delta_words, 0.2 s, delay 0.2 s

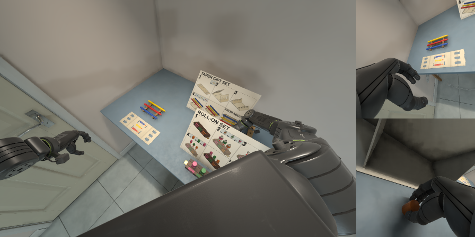R 348 733 354, 0 100 0, -92 0 -40, 19, tips 13 23 105, 20 55 105, 5 54 106, -9 34 56, -18 33 50. L -365 439 177, 0 100 0, 5 0 -100, 36, tips 13 -15 104, 20 -63 105, 6 -63 105, -8 -34 55, -18 -32 50. Base. Camera 759, 0 82 58, 100 0 0

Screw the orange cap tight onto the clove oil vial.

R up 4 tipaway 0 close 16t500509497i499495499m500494497r500500499l500500499 L right 0 close 1t500500500r500500500l501500500 B500500500
